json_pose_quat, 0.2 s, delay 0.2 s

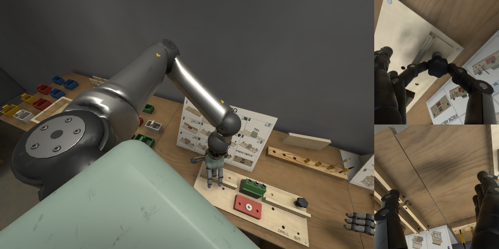R 518 -432 121, 0 0 -100, 0 100 0, 126, tips 0 -75 145, 23 74 147, 0 74 147, -23 74 147. L 364 131 85, 0 0 -100, 65 76 0, 29, tips 0 26 144, 23 -78 145, 0 -21 146, -23 -78 145. Base. Head 42 53. Camera 111 48 731, 45 41 -80, 67 -75 0
{"right": {"position": [0.518, -0.432, 0.121], "rotation": [0.000, -0.001, 1.000, 0.000], "gripper": 0.126, "thumb": [0.000, -0.075, 0.145], "index": [0.023, 0.074, 0.147], "middle": [0.000, 0.074, 0.147], "ring": [-0.023, 0.074, 0.147]}, "left": {"position": [0.364, 0.131, 0.085], "rotation": [0.002, 0.348, 0.938, 0.001], "gripper": 0.029, "thumb": [0.000, 0.026, 0.144], "index": [0.023, -0.078, 0.145], "middle": [0.000, -0.021, 0.146], "ring": [-0.023, -0.078, 0.145]}, "base": [0.000, 0.000, 0.000], "head": [0.728, 0.918]}

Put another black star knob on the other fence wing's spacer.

{"left": {"position": [0.364, 0.132, 0.084], "rotation": [0.002, 0.646, 0.763, 0.003], "gripper": 0.014, "thumb": [0.000, 0.015, 0.141], "middle": [0.000, -0.002, 0.140]}, "head": [0.727, 0.918]}
